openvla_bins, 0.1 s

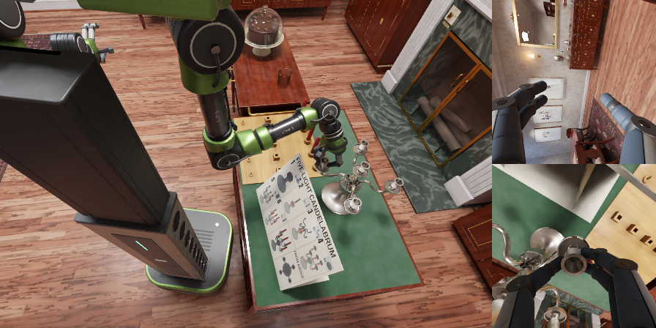R 301 -10 960, 0 53 85, -72 -59 37, 19, tips 0 -20 144, 12 18 146, -12 14 146. L -573 -481 976, -12 -73 67, -1 67 74, 80, tips 0 49 146, 12 -48 147, -12 -48 147. Base. Camera 1817, 2 -53 -85

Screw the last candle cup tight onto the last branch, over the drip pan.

128 128 128 129 148 159 8 128 126 129 128 130 128 128 129 128 128 128 128 128 128 128 162 128 128 128 128 128 128 128 128 128 128 128 128
